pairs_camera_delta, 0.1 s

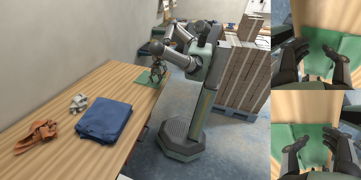R 261 -176 1599, 2 84 54, 93 18 -32, 38, tips 0 -29 145, 23 27 147, 0 27 147, -23 27 146. L 185 -78 1444, 3 85 53, -92 -18 34, 37, tips 0 28 144, 23 -26 147, 0 -26 146, -23 -27 146. Base. Camera 1635, 3 -83 -55

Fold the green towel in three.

R: position x=+6 y=+7 z=-2 thumb thumb_x=+0 thumb_y=+0 thumb_z=+0 index index_x=+0 index_y=+0 index_z=+0 middle middle_x=+0 middle_y=+0 middle_z=+0 ring ring_x=+0 ring_y=+0 ring_z=+0 | L: position x=+3 y=+9 z=-6 grip=+1 thumb thumb_x=+0 thumb_y=+0 thumb_z=+0 index index_x=+0 index_y=+1 index_z=+0 middle middle_x=+0 middle_y=+1 middle_z=+0 ring ring_x=+0 ring_y=+1 ring_z=+0 | base forward=+0 left=+0 turn_left=+0.0
